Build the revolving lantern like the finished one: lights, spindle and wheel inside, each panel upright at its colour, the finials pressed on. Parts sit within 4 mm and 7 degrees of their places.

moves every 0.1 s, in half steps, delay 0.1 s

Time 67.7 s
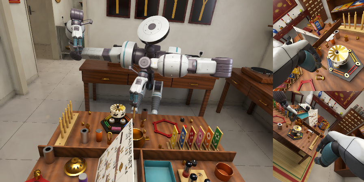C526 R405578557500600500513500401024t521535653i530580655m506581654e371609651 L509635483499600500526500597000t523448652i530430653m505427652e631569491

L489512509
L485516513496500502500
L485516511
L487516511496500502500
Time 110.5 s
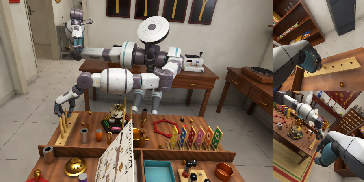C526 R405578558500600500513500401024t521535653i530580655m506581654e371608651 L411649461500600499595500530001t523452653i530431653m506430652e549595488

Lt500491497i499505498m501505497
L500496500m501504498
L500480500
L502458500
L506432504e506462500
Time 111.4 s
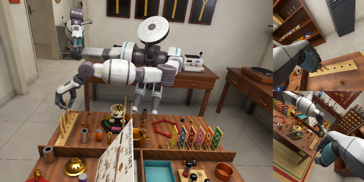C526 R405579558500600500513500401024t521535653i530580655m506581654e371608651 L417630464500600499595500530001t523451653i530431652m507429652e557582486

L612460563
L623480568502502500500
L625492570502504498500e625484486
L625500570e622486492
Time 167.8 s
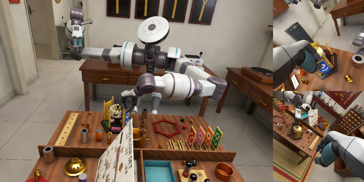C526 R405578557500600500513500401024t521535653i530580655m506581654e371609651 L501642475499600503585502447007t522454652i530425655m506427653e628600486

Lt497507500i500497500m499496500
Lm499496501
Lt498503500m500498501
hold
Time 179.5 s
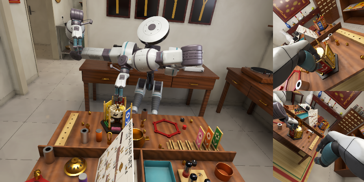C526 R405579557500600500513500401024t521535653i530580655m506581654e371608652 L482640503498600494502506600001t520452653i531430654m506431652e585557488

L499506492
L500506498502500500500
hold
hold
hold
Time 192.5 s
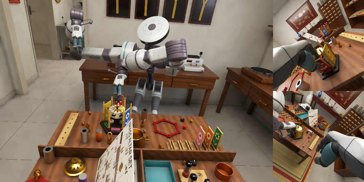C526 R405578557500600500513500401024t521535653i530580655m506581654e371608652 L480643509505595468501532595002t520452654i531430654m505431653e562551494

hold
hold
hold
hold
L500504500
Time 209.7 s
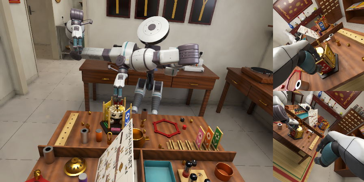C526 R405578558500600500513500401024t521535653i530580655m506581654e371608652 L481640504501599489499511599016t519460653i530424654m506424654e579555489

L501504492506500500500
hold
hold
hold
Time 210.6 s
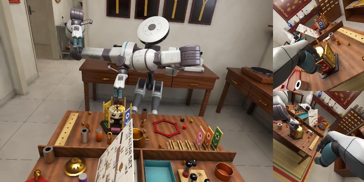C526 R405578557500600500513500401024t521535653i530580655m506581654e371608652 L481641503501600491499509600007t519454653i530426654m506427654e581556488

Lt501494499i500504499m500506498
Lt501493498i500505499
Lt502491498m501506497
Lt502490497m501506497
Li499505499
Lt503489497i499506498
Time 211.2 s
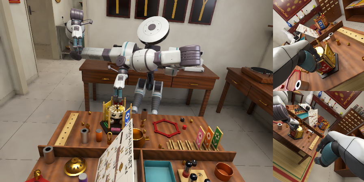C526 R405578557500600500513500401024t521535653i530580655m506581654e371608652 L481641503501600491499509600001t521450653i530429654m506429653e581556488

Li499507498
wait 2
L500502494504498500500e510498497
L501502490508498501500e516504497
L501502486512498501500e522510495
L501504486512498501500e520510495
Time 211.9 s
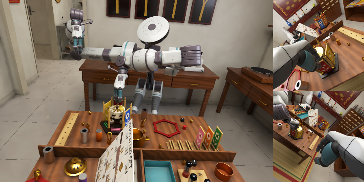C526 R405578558500600500513500401024t521535653i530580655m506581654e371608652 L481641502500600495498505600001t521451653i530429654m506429653e583557488

Le514508495
hold
hold
hold
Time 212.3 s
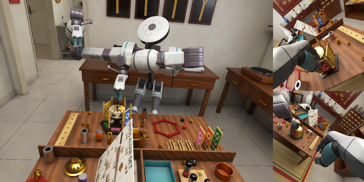C526 R405578558500600500513500401024t521535653i530580655m506581654e371608652 L481641500499600499497501600001t521451653i530429654m506429653e585558488

hold
Lt501503500i500497500m500497500
Lt502502499
Lt502502499i499497500m501497500
Lt502502499i499497500m501497500
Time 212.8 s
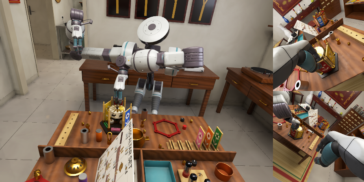C526 R405578558500600500513500401024t521535653i530580655m506581654e371608652 L482641500500600499497501600006t522453653i530427654m506426653e585558488

Lt499506501i500497500m500497500
Lt498508501i501497500m499496501
Lt497506501m499498501
Lt498504500
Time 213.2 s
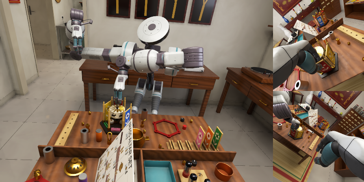C526 R405578558500600500513500401024t521535653i530580655m506581654e371608652 L482641500500600499497501600016t521459653i530423654m506423654e585558488

hold
hold
hold
hold
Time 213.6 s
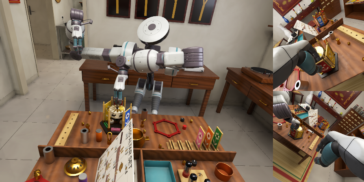C526 R405578558500600500513500401024t521535653i530580655m506581654e371608652 L482641500500600499497501600019t520461653i530423654m506422654e585558488

L500472500t501501500i500499500
L502444498500502500500
L513420491500508500500e539458515
L533418484500514500500e571458515
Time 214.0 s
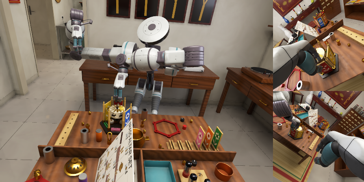C526 R405579557500600500513500401024t521535653i530580655m506581654e371608652 L482634500499600499498501600020t521462653i530422654m506422654e588553489

L564426468500522500500
L591444454500528500500
L612468440502532500500e676522518
L620484438502536500500e686536530
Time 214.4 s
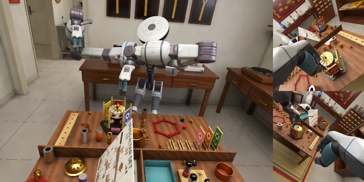C526 R405579558500600500513500401024t521535653i530580655m506581654e371608652 L496620493500600499515501599020t521462653i530422654m506422654e616552493

L620496438502540500500e687554540
L616500440500542500500e678564550
L616502440500544500500e669568563
L620500438500546500500e657566576
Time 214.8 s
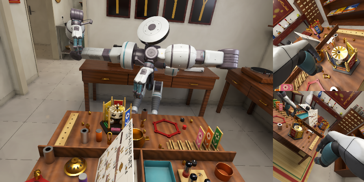C526 R405578558500600500513499401024t521535653i530580655m506581654e371608652 L520619481500600499542501591020t521462653i530422654m506422654e652563504

L622498438500548500500e646564584
L622500438500550502500e620562584
L622500436500550500500e602558579
L622500436500548500500e577550569
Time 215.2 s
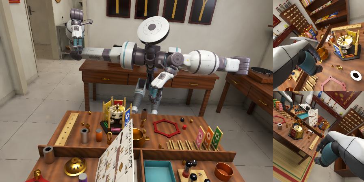C526 R405578558500600500513500401024t521535653i530580655m506581654e371608652 L546619469499600499570501571020t521462653i530422654m506422654e678576521

L620502436502548500500e560542558
L620502436502548500500
L620502436500546498500
L620502438500544498500
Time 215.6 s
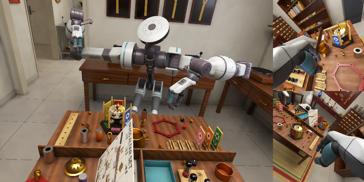C526 R405578558500600500513500401024t521535653i530580655m506581654e371608652 L571619457499600500590501544020t521462653i530422654m506422654e688584531

L620508438500540498500e511518513
L618516438500536498500e504510506
L603534445500530498500e500510498
L581552456502526498500
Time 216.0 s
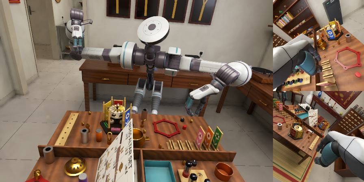C526 R405578558500600500513500401024t521535653i530580655m506581654e371608652 L596622445498600499598502519020t521462653i530422654m506422654e690588534

L550564475502518496500
L523564488500512496500
L506542498
L500516500
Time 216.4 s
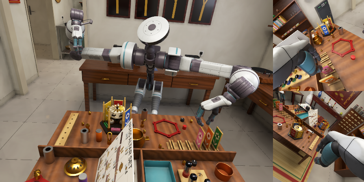C526 R405578557500600500513500401024t521535653i530580655m506581654e371608651 L605634441499600500600501507020t521462653i530422654m506422654e690592533

L498502500
hold
hold
hold
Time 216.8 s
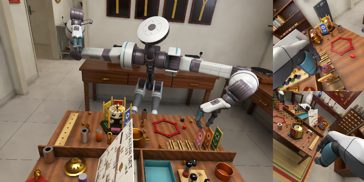C526 R405578557500600500513500401024t521535653i530580655m506581654e371608652 L605635440500600500600500507020t521462653i530422654m506422654e690592533

hold
L498518500500502500500
L498536500
L498546498
L500538498e500502500
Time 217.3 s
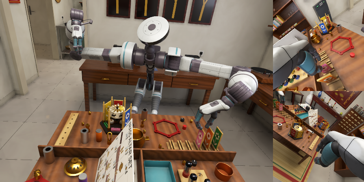C526 R405578558500600500513500401024t521535653i530580655m506581654e371608652 L605639441500600500600500506020t521462653i530422654m506422654e690593533

L500522500
hold
L500502502
hold
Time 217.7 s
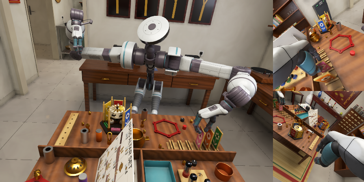C526 R405578558500600500513500401024t521535653i530580655m506581654e371608652 L605643440500600500600500506020t521462653i530422654m506422654e690593533

Lt500497501i500503500m500503500
Lt500496500i501503500m500504499
Lt500495500i501503500m500505499
Lt501493500i500504500m500505499
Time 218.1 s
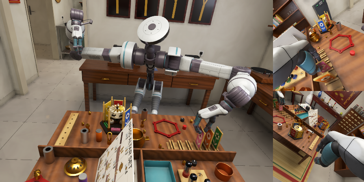C526 R405578557500600500513500401024t521535653i530580655m506581654e371608652 L605643440500600500600500506015t521460653i530424654m506425653e690593533

Lt501494499m500505499
Lt501493499i499504499m500505499
Lt501493498i500506498m500505498
Lt501492498m500505498
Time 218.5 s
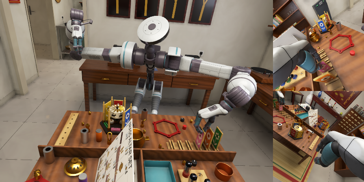C526 R405578557500600500513500401024t521535653i530580655m506581654e371608652 L605643440500600500600500506004t522454653i530429654m506430653e690593533

Lt501492498i500505499m500506498
Lt500492498m501506497
Lt500491498m501506497
Lt500490497i499505498m501506497
Lt500488497i499507498
L500496500
L500478500
L498456500
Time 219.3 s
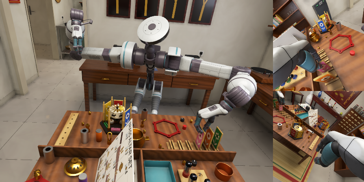C526 R405578557500600500513500401024t521535653i530580655m506581654e371608652 L605643440500600500600500506001t522453654i529431654m506431652e690593533

L486426501500494500500t500492497i501507498
L468408506500484500500t500491497m500506497
L437406514500474500500t500489496e493468490
L407416520500466500500t500486496m500506497e485462487
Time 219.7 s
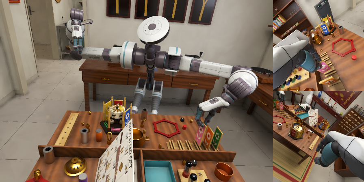C526 R405578557500600500513500401024t521535653i530580655m506581654e371608652 L601628441500600500599500513002t522454654i531432654m506432652e689589532

L381434524500460500500t499486495e478464477
L369448527500456500500e470466468
L366458529500452500500e464458464
L364462529500448500500e453450457
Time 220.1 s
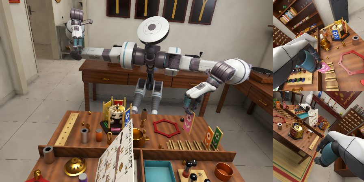C526 R405578557500600500513500401024t521535653i530580655m506581654e371608652 L577614445501600500591499541001t522453653i531432654m506432652e683580526

L362464529498446502500e441446450
L362464529498446502500e426436445
L362464529498446500500e412436438
L362464529498444500500e389446427
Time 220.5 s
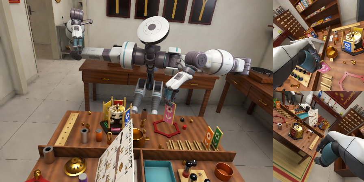C526 R405578558500600500513500401024t521535653i530580655m506581654e371608652 L549607451500600501570499572001t521453653i531432654m506432652e668568514

L360464529498444500500e375444428
L362466529498446500500
L362464527498448500500e345450436
L362464529500452500500
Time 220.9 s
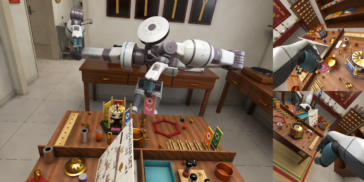C526 R405578557500600500513500401024t521535653i530580655m506581654e371608651 L521599456500600500538500593001t521453653i531432654m506432652e641557500

L364466527500456500500
L367470527498460498500e334440481
L383482526498468498500e353454492
L403498523498478498500e383474496
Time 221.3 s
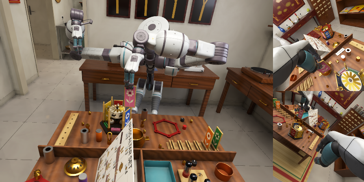C526 R405578557500600500513500401024t521535653i530580655m506581654e371608651 L493593461500600500508500600001t521453653i531432654m506432652e608546493

L441522512500486500500e427496495
L472536504500492500500
L496530500
hold
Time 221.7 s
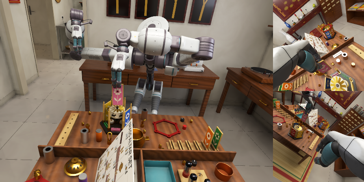C526 R405579557500600500513500401024t521535653i530580655m506581654e371608652 L482597463501600500499500600001t521453653i531432654m506432652e598547492

hold
hold
hold
hold
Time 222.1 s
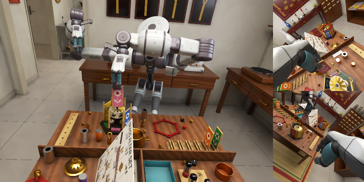C526 R405578558500600500513500401024t521535653i530580655m506581654e371608652 L482598463500600500499500600001t521453653i531432654m506432652e598547492

hold
L500508500500502506500
L500520498503504510500
L501550490509504507500
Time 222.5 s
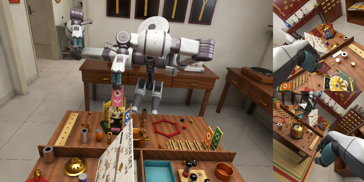C526 R405578558500600500513500401024t521535653i530580655m506581654e371608652 L482599463498600500500500600001t521453653i531432654m506432652e600549491

L501576484514502503500e509546481
L500592476520500501500e501552480
L500590470524500500500e501556480
L500588464528500500500
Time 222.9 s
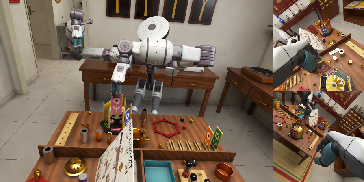C526 R405578557500600500513500401024t521535653i530580655m506581654e371608652 L482614460496599511501489599001t521453653i531432654m506432652e601559487

L500588464528500500500
L500584468526500500500
L500576472522500501500e495554486
L501558482516500501500e497536492
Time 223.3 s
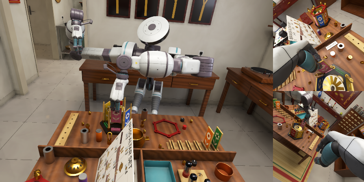C526 R405578557500600500513500401024t521535653i530580655m506581654e371608652 L482631454495595530501470595001t521453653i531432654m506432652e600573483

L499538490
L500518498502500502500
L500506500
hold
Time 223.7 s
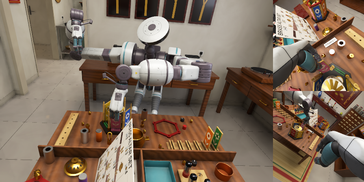C526 R405578558500600500513500401024t521535653i530580655m506581654e371608651 L482638452495593536502464593001t521453653i531432654m506432652e600576483

hold
hold
L500500500500498498500
L502502500500496498500
L502508500
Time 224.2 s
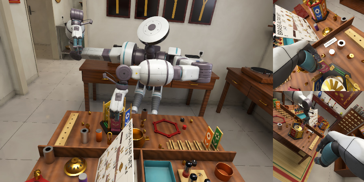C526 R405578557500600500513500401024t521535653i530580655m506581654e371608651 L482638452495593535501465593001t521453653i531432654m506432652e599576483

L502512498
L500512494
L500506494
L498500506492500499500
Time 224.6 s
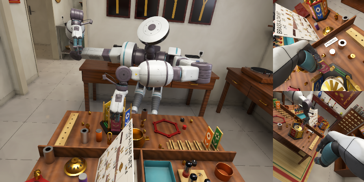C526 R405578557500600500513500401024t521535653i530580655m506581654e371608651 L482640451495593535500465594001t521453653i531432654m506432652e599577483

L500498524480500499500
L501496538472500500500
L501498546468500500500
L501508546468500500500e498472506
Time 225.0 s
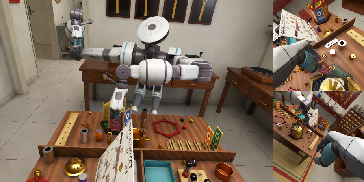C526 R405578558500600500513500401024t521535653i530580655m506581654e371608652 L482639456495597522499478598001t521453653i531432654m506432652e601573484

L501514542470500500500
L500510528478500499500
L501508520488500499500
L499504508494500500500
